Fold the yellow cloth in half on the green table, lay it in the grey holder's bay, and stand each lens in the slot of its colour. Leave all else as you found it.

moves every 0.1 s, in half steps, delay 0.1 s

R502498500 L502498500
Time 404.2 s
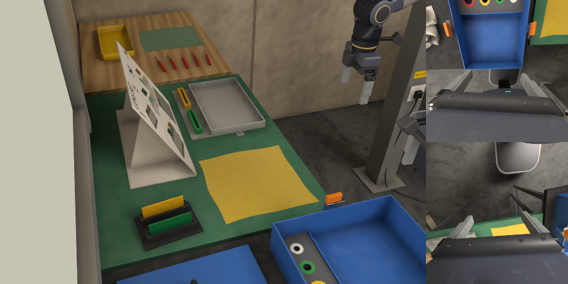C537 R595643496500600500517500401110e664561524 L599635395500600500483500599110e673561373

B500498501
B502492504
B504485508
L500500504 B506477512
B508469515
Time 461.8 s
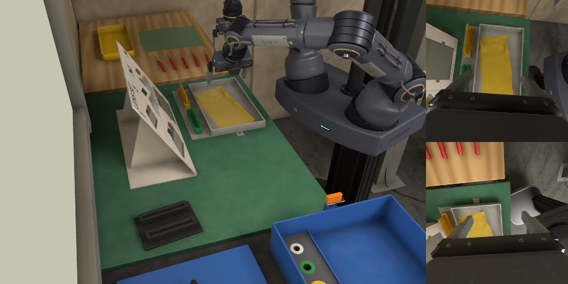C537 R514662603500600500596500528110e577561620 L507658545486587548596500528110e577590472

hold
hold
hold
hold
hold
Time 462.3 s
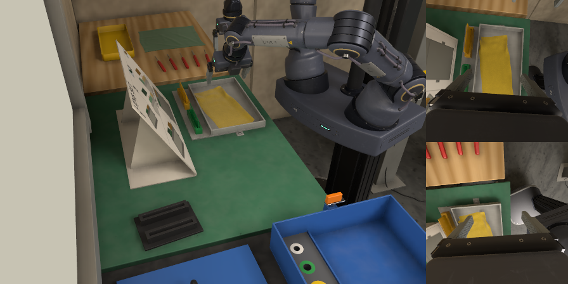C537 R514662603500600500596500528110e577561620 L507658545486587548596500528110e577590472

done
